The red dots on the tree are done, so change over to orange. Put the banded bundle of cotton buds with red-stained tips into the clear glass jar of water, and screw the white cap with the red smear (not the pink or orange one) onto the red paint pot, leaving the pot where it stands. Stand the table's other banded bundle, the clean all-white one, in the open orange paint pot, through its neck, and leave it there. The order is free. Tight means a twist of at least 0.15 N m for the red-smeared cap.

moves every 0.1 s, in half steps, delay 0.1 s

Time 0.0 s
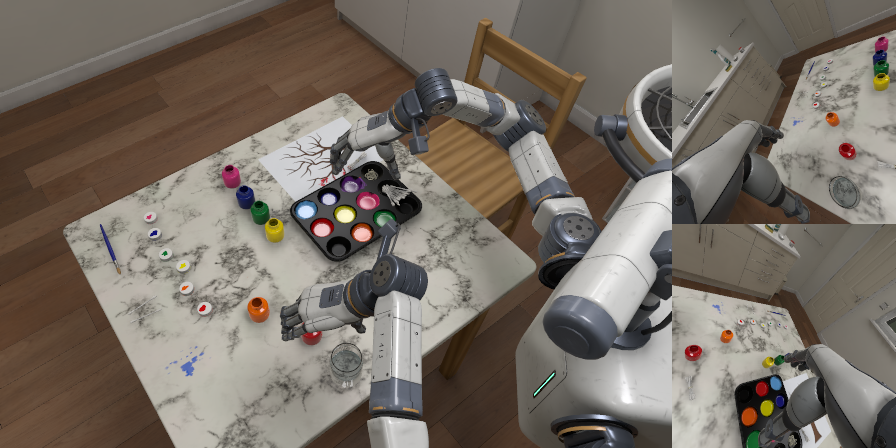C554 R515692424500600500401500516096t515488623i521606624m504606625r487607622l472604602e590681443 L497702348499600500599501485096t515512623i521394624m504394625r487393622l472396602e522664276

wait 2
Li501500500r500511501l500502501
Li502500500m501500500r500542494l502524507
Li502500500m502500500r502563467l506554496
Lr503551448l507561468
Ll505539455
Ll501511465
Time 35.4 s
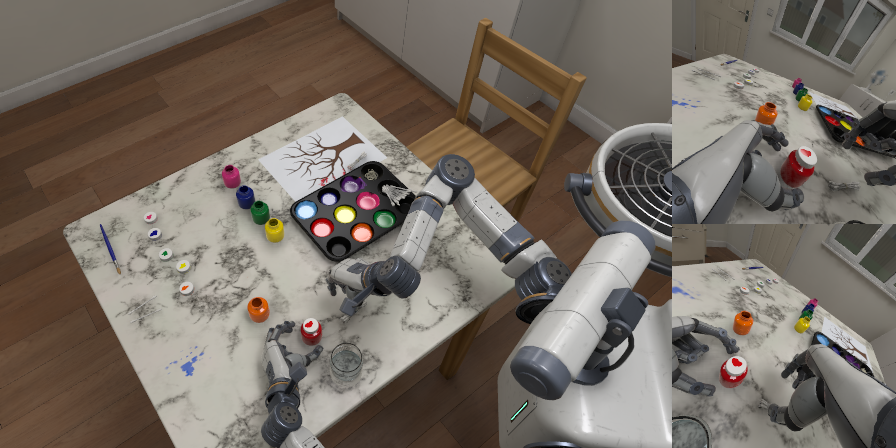C554 R507753387489599491435500576027t515518624i515575626m506544574r490540566l479539559e562706432 L482762366554550568578500438065t515493624i524414625m507413625r490460563l478461561e524744272

R539530526495500505500 L468472427r500500502
R522518513 L474472418r500500502
L477472414e508480459
L482476428e506480466
L488482448e503486478
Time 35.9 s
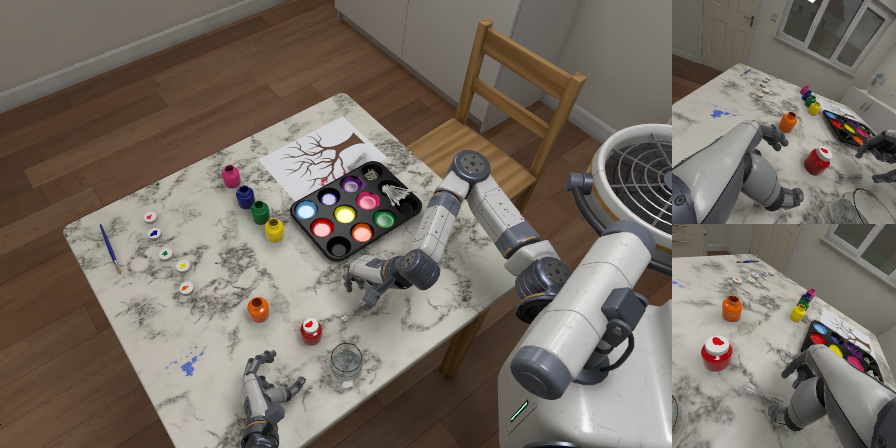C554 R513757391487598489435500576027t515518624i515575626m506544574r490540566l479539559e569709436 L475754345554550568578500438064t515493624i524414625m507413625r490460566l478461559e525739263

L494490472
L498498489
L500500498502500500500
L500500500
Rt500502500i500496500
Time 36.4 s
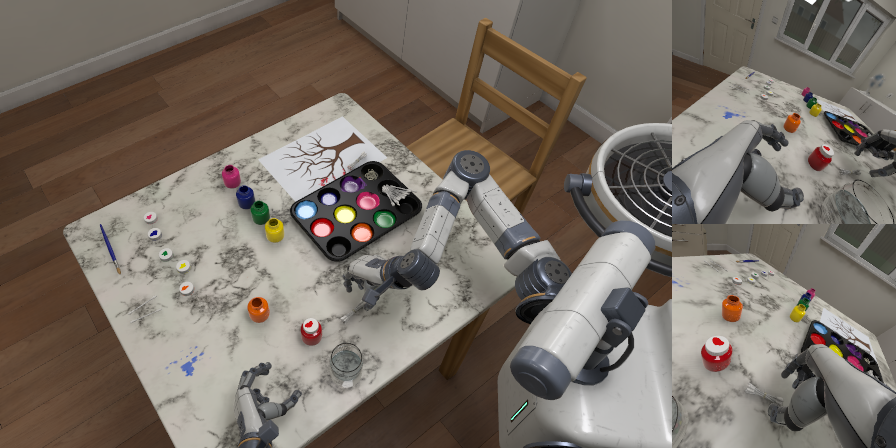C554 R513757391487599489435500576027t515518624i515575626m506544574r490540566l479539559e569709436 L474753341554550568578500438064t515493624i524414625m507413625r490460566l478461559e525738261

R500510500494500507500t500510500i500494500
R499524498489500514500t500510500i500494500e524510514
R495538497483500521500t500504500i500493500
R493548494478500526500t500501500i500497500
R497546493483498521500t500508498i501490497m500500499r500500499l500500499
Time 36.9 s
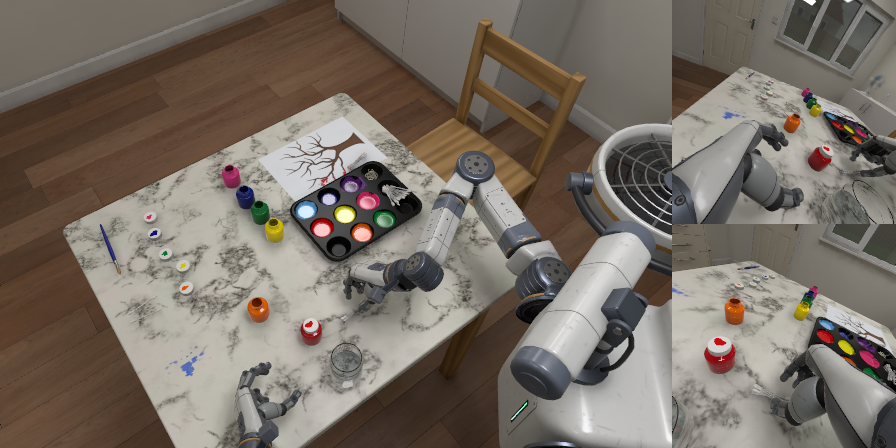C554 R511765390473594477435500576015t515526624i515567626m506544574r490540566l479539559e575714439 L474753341554550568578500438064t515493624i524414625m507413625r490460566l478461559e525738261

R501532496491498510500t500501500i500497499m499500500r499500500l501500500
R500522500t501508498i501490498m500500499r500500499l500500499
R500516500t501512496i502487496m500500497r500500497l501500497
R500514500t499498501i499504501m500500499r500500499l500500499
Rm500500502r500500501l500500502
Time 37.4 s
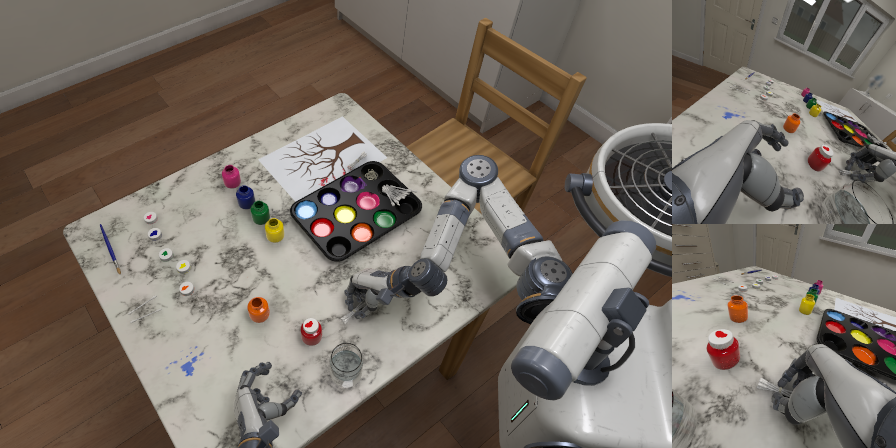C554 R511769389469591473434500575001t517535622i517557623m506544572r490540564l479539557e577717440 L474753341554550568578500438064t515493624i524414625m507413625r490460566l478461559e525738261

R500510502500502498500t497492503i498511503m500500502l500500502
Rt497491502i498510502m500500502l500500502
Rt496490502i498510502
Rt496490502i498510502
Rt496490502i498510502
